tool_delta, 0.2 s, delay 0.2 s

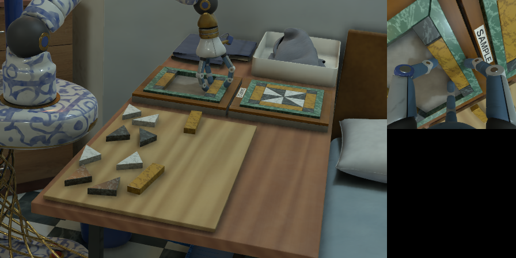R 115 676 1886, 19 98 -4, 29 -10 -95, 58, tips 0 -38 146, 31 18 146, -33 17 146. Base. Camera 723, 3 40 91, 100 -7 0

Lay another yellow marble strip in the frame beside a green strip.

R502501494500500500499t500501500i500500500m501502501 B500500500
